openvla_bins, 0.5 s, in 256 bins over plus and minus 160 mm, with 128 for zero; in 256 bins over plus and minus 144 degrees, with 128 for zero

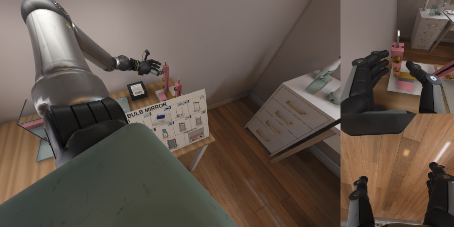R 263 922 700, 8 67 74, 73 -54 42, 126, tips 0 -79 143, 23 77 145, 0 78 144, -23 78 145. L -68 -278 831, 77 -7 64, 48 72 -49, 38, tips 0 29 145, 23 -27 147, 0 -27 147, -23 -27 147. Base. Head 49 53. Camera 1485, 0 -60 -80

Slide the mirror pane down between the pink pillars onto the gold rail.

128 128 128 128 128 128 255 128 128 128 128 128 128 128 128 128 128 128 128 37 147 141 122 130 124 77 128 128 128 128 128 128 128 128 128 128 128 128 128 128 128 128 128
